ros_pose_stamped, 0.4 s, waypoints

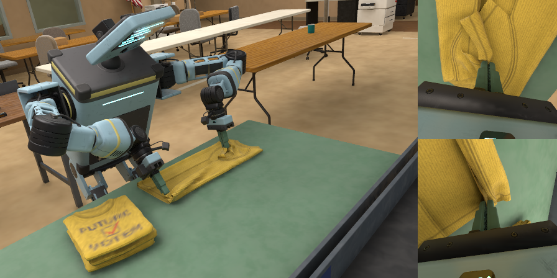R 459 -68 829, 66 2 -75, 75 1 66, 3. L 387 286 837, 23 1 -97, -97 0 -23, 2. Base. Camera 1345 -589 1453, -70 58 -41, 67 74 -10
right_pose: {position: {x: 0.4591, y: -0.0682, z: 0.8293}, orientation: {x: 0.656, y: 0.667, z: 0.253, w: 0.246}}
right_gripper: {position: 0.0026}
left_pose: {position: {x: 0.3866, y: 0.2857, z: 0.8371}, orientation: {x: -0.704, y: 0.701, z: -0.079, w: 0.084}}
left_gripper: {position: 0.0023}
base: {forward: 0.0000, left: 0.0000, turn_left: 0.000}

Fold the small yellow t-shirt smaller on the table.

right_pose: {position: {x: 0.4592, y: -0.0682, z: 0.8280}, orientation: {x: 0.655, y: 0.667, z: 0.254, w: 0.249}}
right_gripper: {position: 0.0032}
left_pose: {position: {x: 0.3860, y: 0.2854, z: 0.8318}, orientation: {x: -0.704, y: 0.701, z: -0.079, w: 0.084}}
left_gripper: {position: 0.0031}
